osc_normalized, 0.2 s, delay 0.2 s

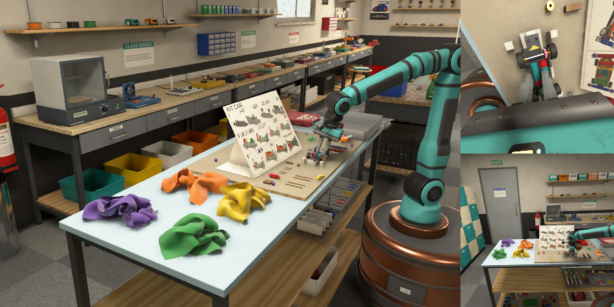R 590 34 57, 19 -15 -97, 75 -61 24, 19. Base. Camera 1181 1577 618, -12 -93 -33, -99 13 0

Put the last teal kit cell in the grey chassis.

[0.032, 0.021, 0.088, -0.004, 0.017, 0.048, 0.66, 0.000, 0.000, 0.000]
